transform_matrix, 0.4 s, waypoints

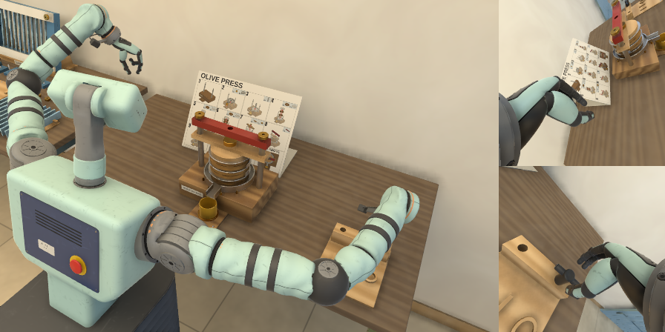R 521 -608 905, 0 0 -100, 100 0 0, 44, tips 12 11 104, 20 67 105, 5 68 105. L 579 301 1119, -1 0 -100, -65 76 1, 6, tips 13 -26 104, 13 -53 105, 6 -36 62. Base. Camera -354 -600 1720, 71 34 -62, 47 -88 5
right matrix: 0.000 1.000 0.001 0.521 1.000 0.000 0.002 -0.608 0.002 0.001 -1.000 0.905; gripper: 0.044; thumb: 0.012 0.011 0.104; index: 0.020 0.067 0.105; middle: 0.005 0.068 0.105
left matrix: -0.760 -0.649 -0.009 0.579 -0.649 0.760 0.004 0.301 0.004 0.009 -1.000 1.119; gripper: 0.006; thumb: 0.013 -0.026 0.104; index: 0.013 -0.053 0.105; middle: 0.006 -0.036 0.062
base: 0.000 0.000 0.000

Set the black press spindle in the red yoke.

right matrix: -0.004 1.000 0.000 0.524 1.000 0.004 0.002 -0.606 0.002 0.000 -1.000 0.891; thumb: 0.013 0.012 0.104; index: 0.020 0.066 0.105; middle: 0.005 0.066 0.105
left matrix: -0.760 -0.650 -0.010 0.579 -0.650 0.760 0.002 0.301 0.006 0.008 -1.000 1.119; gripper: 0.007
